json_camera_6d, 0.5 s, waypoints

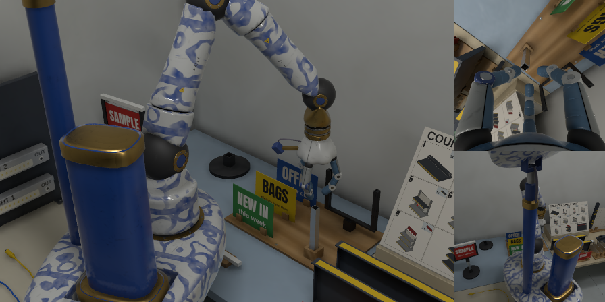R 211 92 1574, 3 87 50, 55 -43 72, 32, tips 0 -24 146, 20 12 146, -20 12 146. Base. Camera 1071, -4 -87 -50
{"arm": {"position": [0.211, 0.092, 1.574], "rotation": [-0.836, -0.249, 0.489, 0.548, -0.432, 0.717], "gripper": 0.032, "thumb": [0.000, -0.024, 0.146], "index": [0.020, 0.012, 0.146], "middle": [-0.020, 0.012, 0.146]}, "base": [0.000, 0.000, 0.000]}

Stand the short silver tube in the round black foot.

{"arm": {"position": [0.216, 0.113, 1.578], "rotation": [-0.698, -0.335, 0.633, 0.715, -0.365, 0.596], "gripper": 0.034, "thumb": [0.000, -0.025, 0.146], "index": [0.021, 0.012, 0.146], "middle": [-0.021, 0.012, 0.146]}, "base": [0.000, 0.000, 0.000]}
